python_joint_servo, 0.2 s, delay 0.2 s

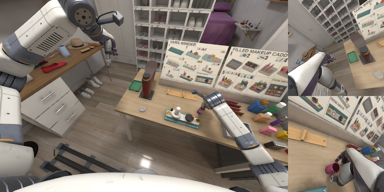R joints 19 43 -21 107 14 -92 65, 541 -376 49, 0 0 -100, 73 -68 0, 28, tips 14 17 124, 15 77 125, 6 43 74, -10 40 66, -21 39 60. L joints 96 45 -65 106 70 -97 55, 565 191 385, 0 0 -100, -100 0 0, 96, tips 15 12 123, 21 -106 124, 4 -106 125, -13 -107 122, -28 -104 102. Torso joints 682. Base. Camera 129 6 612, 67 5 -74, 7 -100 0
right.servo_j([0.340, 0.745, -0.372, 1.867, 0.237, -1.603, 1.139])
right.gripper.move(0.028)
right.move_thumb(0.014, 0.017, 0.124)
right.move_index(0.015, 0.077, 0.125)
right.move_middle(0.006, 0.043, 0.074)
right.move_ring(-0.010, 0.040, 0.066)
right.move_little(-0.021, 0.039, 0.060)
left.servo_j([1.667, 0.794, -1.138, 1.849, 1.214, -1.690, 0.952])
left.gripper.move(0.096)
left.move_thumb(0.015, 0.012, 0.123)
left.move_index(0.021, -0.106, 0.124)
left.move_middle(0.004, -0.106, 0.125)
left.move_ring(-0.013, -0.107, 0.122)
left.move_little(-0.028, -0.104, 0.102)
torso.move(0.682)
base.move(0.000, 0.000, 0.000)

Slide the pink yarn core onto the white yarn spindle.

right.gripper.move(0.020)
right.move_thumb(0.015, 0.023, 0.124)
right.move_index(0.015, 0.071, 0.125)
right.move_middle(0.006, 0.044, 0.075)
right.move_ring(-0.010, 0.041, 0.066)
